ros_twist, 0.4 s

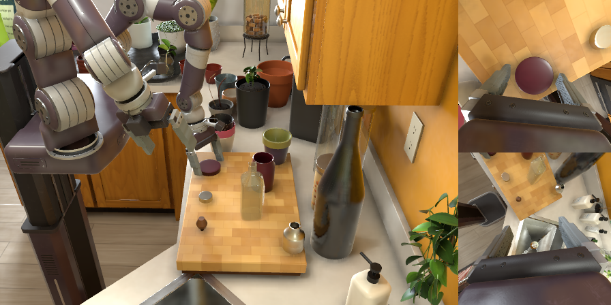R 306 -289 410, 37 21 -91, 91 -30 30, 94. L 349 101 78, 25 -22 -94, -63 -78 1, 94. Camera 457 -1029 898, -3 83 -56, 100 3 -1

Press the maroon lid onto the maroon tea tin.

right_twist: {linear: {x: -0.001, y: 0.000, z: 0.000}, angular: {x: 0.00, y: 0.00, z: 0.00}}
right_gripper: {position: 0.094}
left_twist: {linear: {x: 0.000, y: 0.001, z: -0.004}, angular: {x: 0.00, y: 0.00, z: 0.00}}
left_gripper: {position: 0.054}
